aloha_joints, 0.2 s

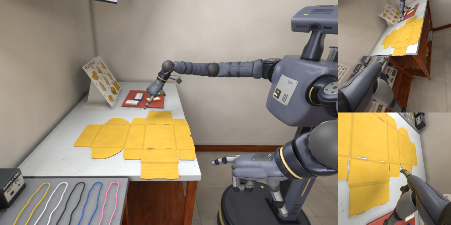R joints 78 32 -69 61 67 -71 -26, 708 -261 885, 4 -40 -92, 68 68 -26, 96, tips 17 -31 114, 27 143 97, 5 41 64, -10 38 59, -21 38 55. L joints 46 83 -31 84 110 -79 -47, 480 501 977, 0 0 -100, -71 71 0, 96, tips 17 32 113, 27 -143 97, 5 -40 64, -10 -38 58, -21 -38 55. Torso joints 615. Base. Camera 685 814 1326, -5 -90 -43, -100 4 4
[0.807, 1.451, -0.535, 1.466, 1.923, -1.384, -0.812, 1.00, 0.017, 0.032, 0.113, 0.027, -0.143, 0.097, 0.005, -0.040, 0.064, -0.010, -0.038, 0.058, -0.021, -0.038, 0.055, 1.361, 0.557, -1.209, 1.068, 1.172, -1.244, -0.452, 1.00, 0.017, -0.031, 0.114, 0.027, 0.143, 0.097, 0.005, 0.041, 0.064, -0.010, 0.038, 0.059, -0.021, 0.038, 0.055, 0.615, 0.000, 0.000, 0.000]

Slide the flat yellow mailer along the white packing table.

[0.860, 1.352, -0.550, 1.483, 1.793, -1.401, -0.751, 1.00, 0.017, 0.031, 0.114, 0.027, -0.143, 0.097, 0.005, -0.040, 0.063, -0.010, -0.038, 0.059, -0.020, -0.038, 0.054, 1.359, 0.553, -1.208, 1.043, 1.181, -1.239, -0.487, 1.00, 0.017, -0.031, 0.114, 0.027, 0.143, 0.097, 0.005, 0.040, 0.063, -0.010, 0.037, 0.059, -0.021, 0.038, 0.055, 0.615, 0.000, 0.000, 0.000]
